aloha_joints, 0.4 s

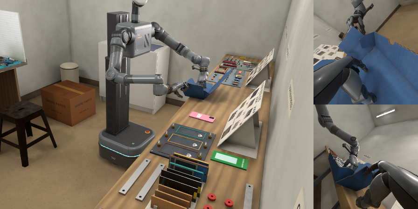R joints 11 37 -1 93 114 -56 -77, 598 -200 892, 42 63 -66, 28 60 75, 42, tips 16 8 124, 27 90 124, 6 44 75, -13 40 67. L joints 48 34 -50 86 68 -55 -35, 641 26 840, 21 3 -98, -21 98 -2, 43, tips 18 -6 124, 27 -88 124, 6 -44 73, -13 -41 65. Torso joints 631. Base. Camera 1229 -1763 1574, -43 80 -43, 86 50 7
[0.845, 0.592, -0.865, 1.493, 1.189, -0.966, -0.613, 0.45, 0.018, -0.006, 0.124, 0.027, -0.088, 0.124, 0.006, -0.044, 0.073, -0.013, -0.041, 0.065, 0.186, 0.646, -0.015, 1.618, 1.998, -0.983, -1.343, 0.44, 0.016, 0.008, 0.124, 0.027, 0.090, 0.124, 0.006, 0.044, 0.075, -0.013, 0.040, 0.067, 0.631, 0.000, 0.000, 0.000]

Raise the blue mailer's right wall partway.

[0.844, 0.580, -0.877, 1.455, 1.188, -0.959, -0.633, 0.46, 0.017, -0.005, 0.124, 0.027, -0.088, 0.125, 0.006, -0.044, 0.073, -0.013, -0.041, 0.065, 0.297, 0.649, -0.071, 1.540, 1.998, -1.074, -1.317, 0.38, 0.016, 0.010, 0.124, 0.026, 0.082, 0.125, 0.006, 0.044, 0.075, -0.013, 0.040, 0.067, 0.630, 0.000, 0.000, 0.000]
